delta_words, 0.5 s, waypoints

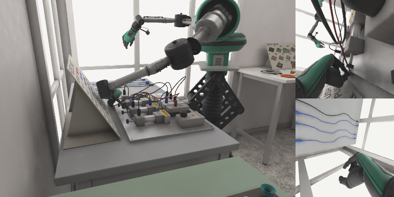R -148 100 1603, -17 65 74, -66 48 -58, 15, tips 15 26 124, 15 68 125, 6 44 74, -10 40 66, -21 39 59. L -186 345 965, -37 77 52, -49 31 -81, 0, tips 14 -42 121, 17 -53 123, 6 -44 68, -9 -40 61, -21 -40 55. Base. Camera 365, 0 31 95, 100 0 0

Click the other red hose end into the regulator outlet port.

R left 1 open 1t500500500i500500500m500500500r500500500l500500500 L down 6 near 1 tipaway 0 open 2t501509503i499494502m500500499r499499498l500500499 B500500500
